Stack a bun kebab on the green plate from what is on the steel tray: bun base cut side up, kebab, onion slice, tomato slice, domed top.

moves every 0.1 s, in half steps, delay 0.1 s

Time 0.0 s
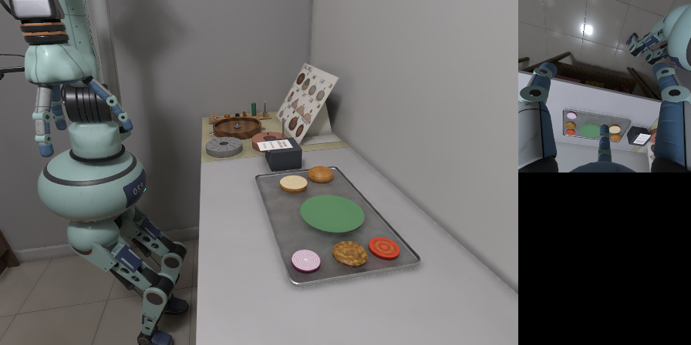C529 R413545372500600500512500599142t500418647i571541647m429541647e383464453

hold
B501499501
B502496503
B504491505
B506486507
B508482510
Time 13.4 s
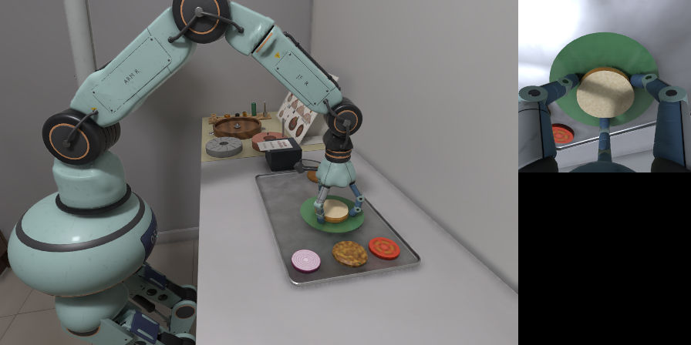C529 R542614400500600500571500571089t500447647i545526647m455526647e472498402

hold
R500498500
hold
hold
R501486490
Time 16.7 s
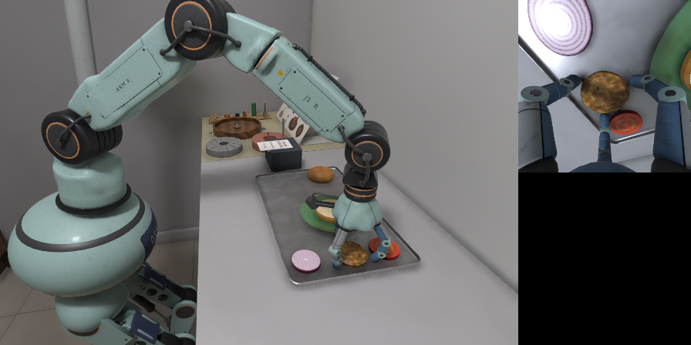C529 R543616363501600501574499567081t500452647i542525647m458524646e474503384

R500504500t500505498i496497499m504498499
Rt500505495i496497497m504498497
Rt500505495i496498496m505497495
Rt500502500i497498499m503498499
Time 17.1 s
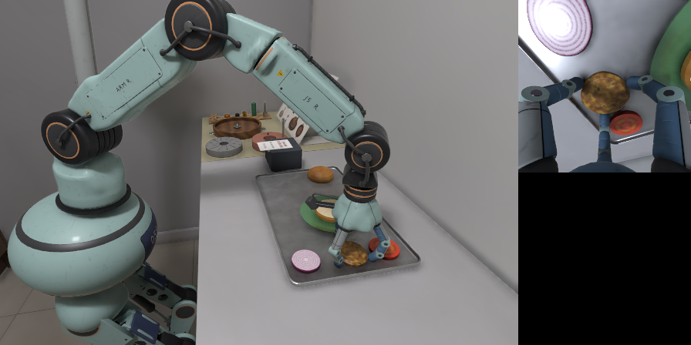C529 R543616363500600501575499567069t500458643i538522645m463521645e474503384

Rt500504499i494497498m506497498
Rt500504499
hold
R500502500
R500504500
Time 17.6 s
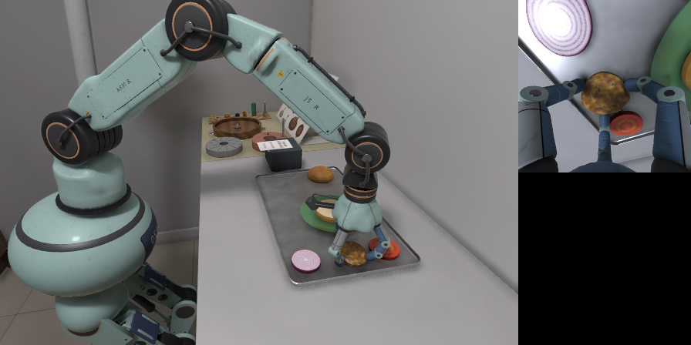C529 R543616363500600501575499567062t500461642i534520643m466519643e474504384

R500504500
Ri497498499
Rm503498499
Rt500502499
Ri497498499
R500502500
hold
Rm503499499
R500500500i497498499
R500496500
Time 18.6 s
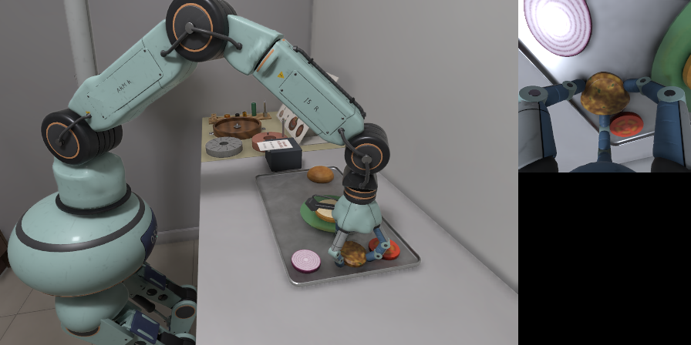C529 R543617363500600501575499567061t500461641i533520642m467519642e475504384

R499488502t500502499
R498480506500496500500
R499474521500494500500
R497468546499494502500
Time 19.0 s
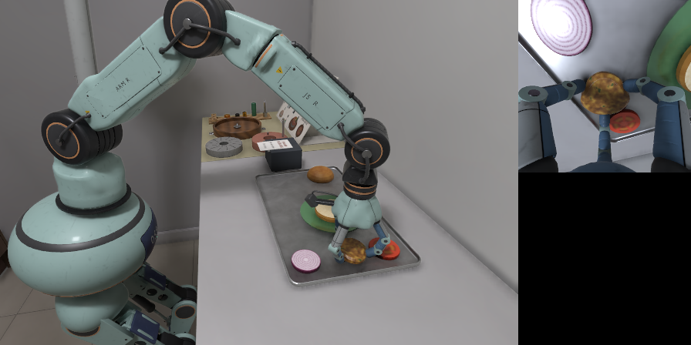C529 R543614364500600501573499568060t500462641i533519642m467519642e474503384

R495468570499492502500
R497476583500490500500
R495486591500490500500
R495490591500492500500
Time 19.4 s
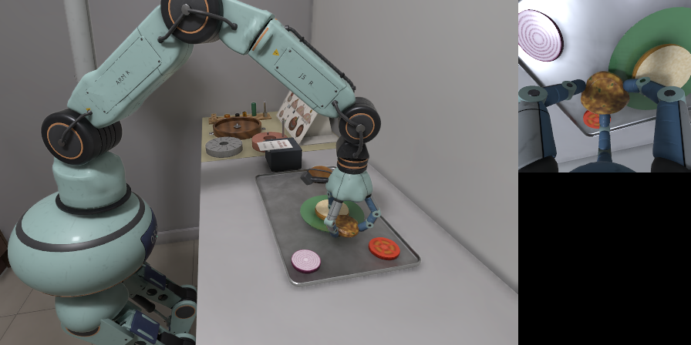C529 R543608379500600500569500572060t500462641i533519642m467519642e471497391

R495494583500492500500
R497498571500492500500
R497500552502492501500
R497500533502494501500
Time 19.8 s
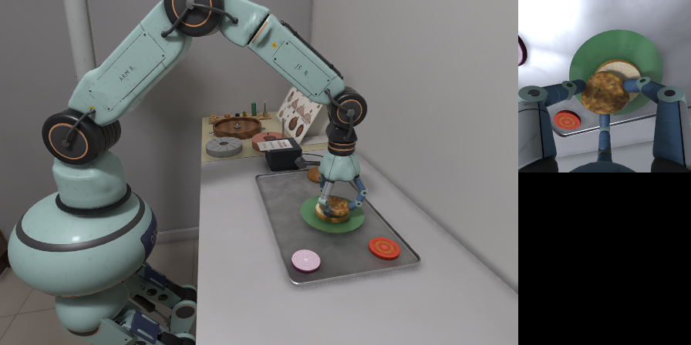C529 R542607396500600500564500577060t500462641i533519642m468519642e470495400

R499500516
R500500506
hold
hold
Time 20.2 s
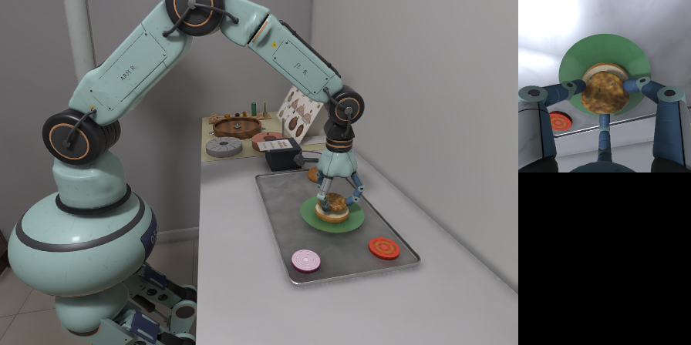C529 R542607400500600500563500578060t500462641i533519642m468519642e470495402

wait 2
R501506498500498500500
R501512498
R501514498
R500512500
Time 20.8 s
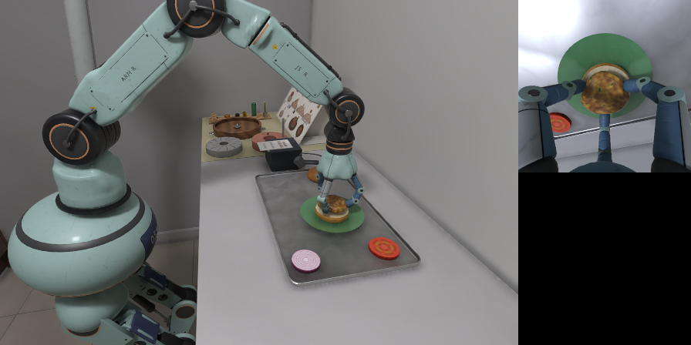C529 R542609399500600500562500578060t500462641i533519642m468519642e470495401

R500508500
R500504500
Rt500499502i500500501m500500501
R500498500t500494504i505503503m495503503
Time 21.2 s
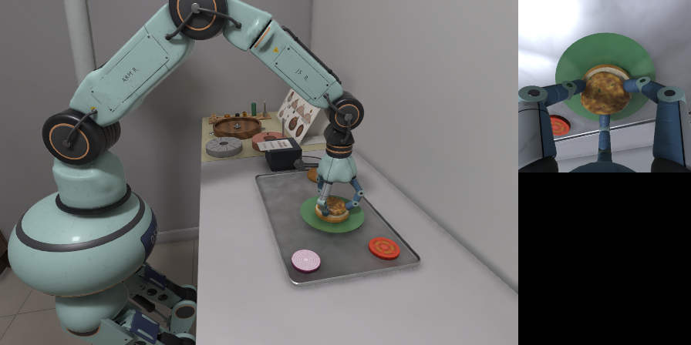C529 R542611399500600500562500578060t500462641i533519642m468519642e471496401

R500494500t500491505i508504504m491505504
R500492500t500492504i507504504m492505504
R500492500
R500492500i502501501m498501501
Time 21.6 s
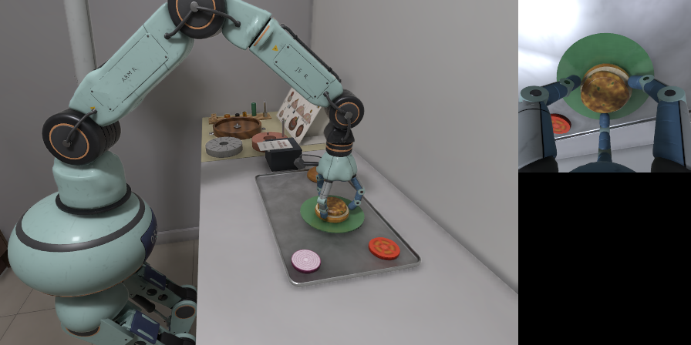C529 R542609399500600500562500578079t500452647i541524647m459524646e471496401

hold
Rt500501500
hold
hold
R492488487500498500500
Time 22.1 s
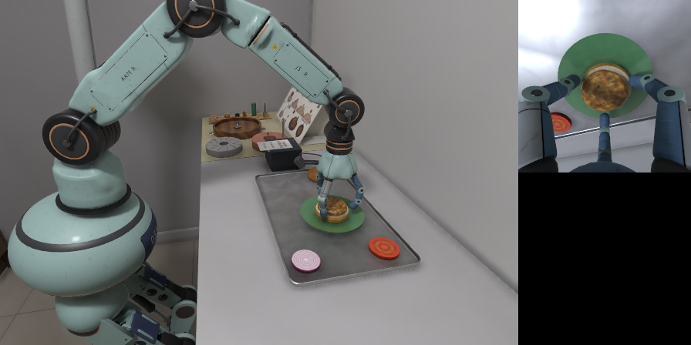C529 R542609399500600500562500578081t500452647i542524647m458524647e470495401

R482478466500496500500t500504500i496498500m504498500
R467480441500494500500t500504499i495497499m505497499
R455490420500494500500t500503500i497498500m503498500
R450500409500492500500t500504499i496498499m504498499
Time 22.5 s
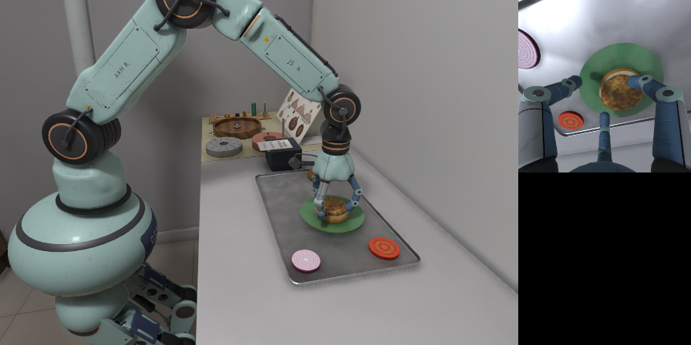C529 R536605390500600500559500580074t500455647i539522647m461523646e467491398

R451506408500492500500t500501500i501500500m500500501
R451508408498492499500t500499500i501500500
R453512413498492499500i501501500m499500500
R459514427499492502500t500499500
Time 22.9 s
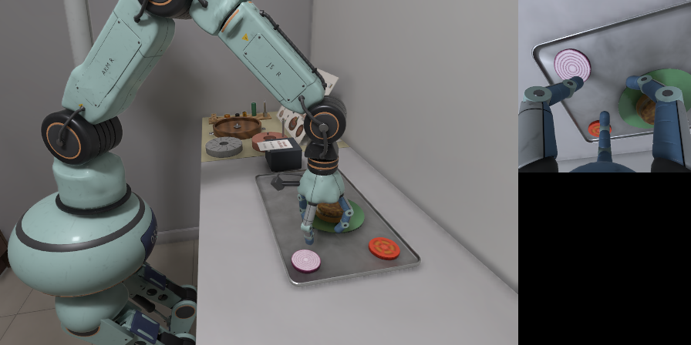C529 R525606370501600500554499584072t500456646i538522646m462522647e462487390

R468514443499492502500
R479514461498492499500
R489510477
R494506492499498502500
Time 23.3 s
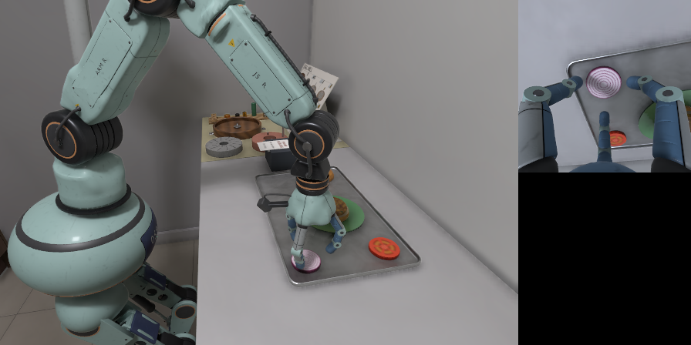C529 R519609359501600500550499587072t500456646i538522646m462522646e460487384

hold
R500500500
hold
hold
R499512502500494500500
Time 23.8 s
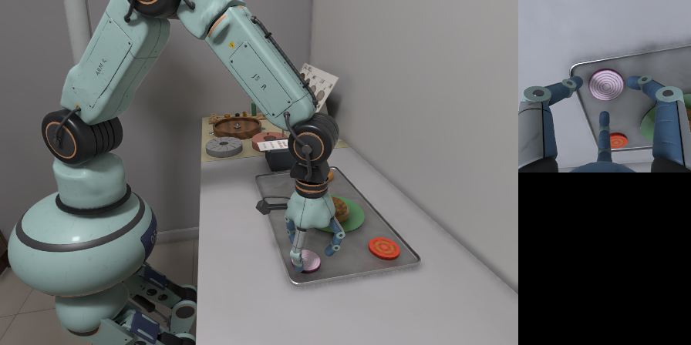C529 R519610358500600500549500587072t500456646i538522646m462522646e460487384

R501526504500490500500
R501528503
R502524501
R500516500
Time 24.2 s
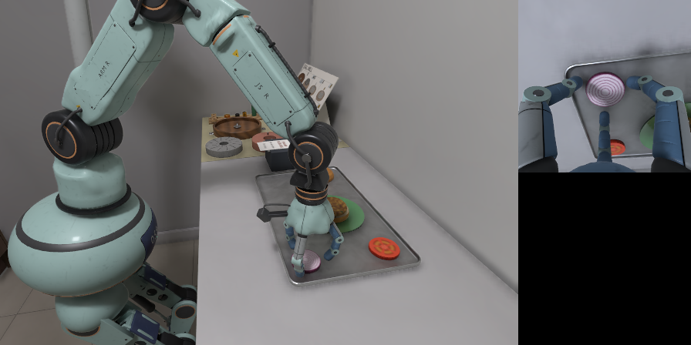C529 R519614359500600500545500589072t500456646i538522646m462522646e462489383

R500508500
R500504500
hold
Rm500501501
Ri500500501
Rt500501500i498499500m501500500
Rt500505499i494496499m506497499
Rt500508499i489494498m510494498
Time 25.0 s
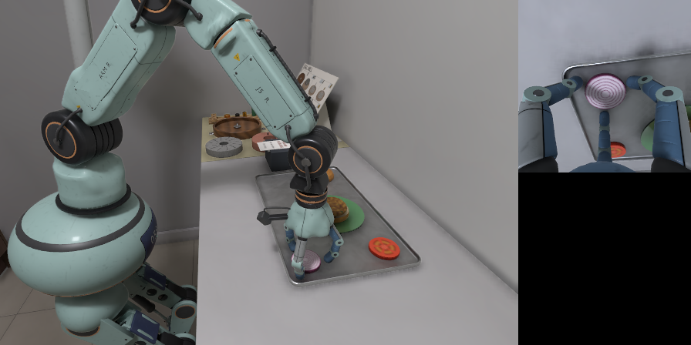C529 R519616359500600500545500589072t500456646i538522646m462522646e463490383

Rt500508499i489494498m511494498
R498504499t500506499i493496498m507496498
hold
R499504502
hold
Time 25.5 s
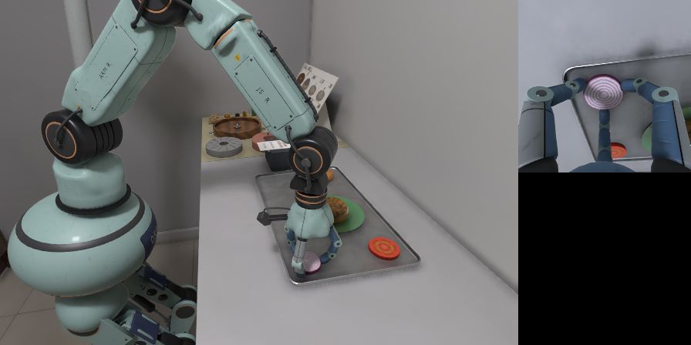C529 R519616359500600500545500589057t500462645i531518645m469517645e463490383

Rt500504498
R500506500
Rm504498498
Ri495497498
Rt500504499
hold
Rt500504499m505498498
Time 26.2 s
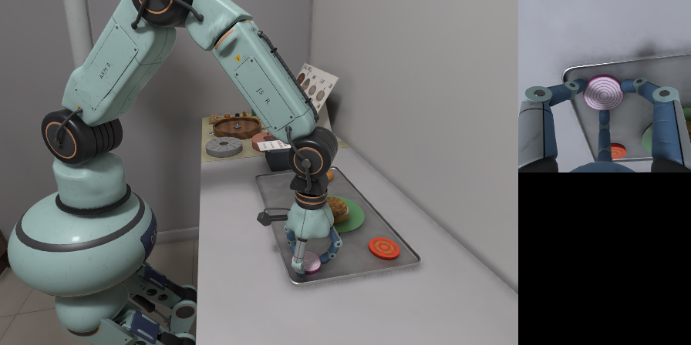C529 R519616359500600500545500589056t500462644i531518644m469517644e463490383

hold
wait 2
R500506500i495497498
hold
Rt500504498
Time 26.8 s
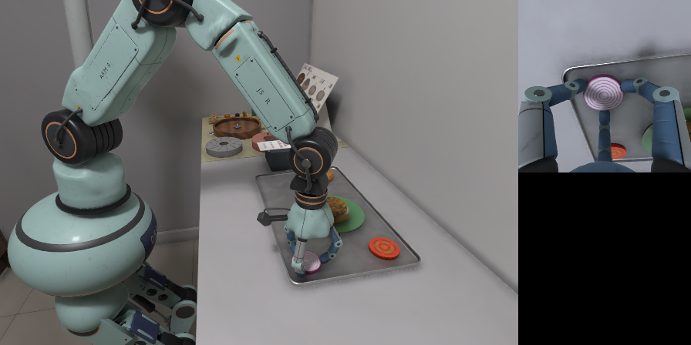C529 R519616359500600500545500589056t500462644i531518643m470517643e464490383

hold
Rm504497498
Ri495497498
Rm505497498
